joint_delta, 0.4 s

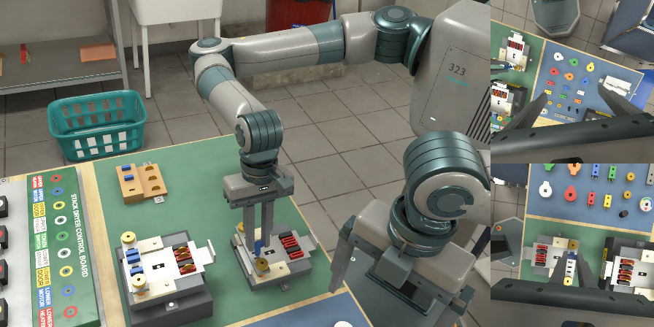R joints 76 45 -75 112 -98 89 2, 585 -194 110, 8 15 -99, 89 -45 0, 23. L joints 105 20 -89 76 102 -99 57, 683 93 294, 0 0 -100, 0 100 0, 128. Torso joints 737. Base. Camera 1069 154 845, -58 -48 -66, -67 74 5

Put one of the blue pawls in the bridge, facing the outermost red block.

R496498499500495495501477 B500500500
